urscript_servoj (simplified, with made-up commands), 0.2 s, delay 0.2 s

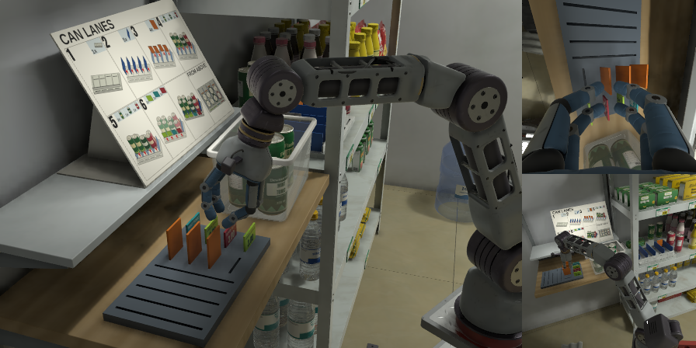R joints 23 19 68 -6 73 40, 876 -276 109, 27 -23 -93, 41 -85 33, 13, tips 19 -14 147, 18 15 147, -18 15 147, -18 -14 147. Torso joints 95. Base. Camera 1387 407 600, -59 -68 -44, -75 66 -1
servoj([0.4099, 0.3283, 1.1849, -0.1051, 1.2796, 0.7051])
rq_move(229)
set_thumb([0.019, -0.014, 0.147])
set_index([0.018, 0.015, 0.147])
set_middle([-0.018, 0.015, 0.147])
set_ring([-0.018, -0.014, 0.147])
set_torso([0.095])
set_base([0.000, 0.000, 0.0000])

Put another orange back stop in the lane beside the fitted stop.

servoj([0.4026, 0.3717, 1.1465, -0.1188, 1.2701, 0.7184])
set_index([0.018, 0.015, 0.146])
set_ring([-0.018, -0.014, 0.146])
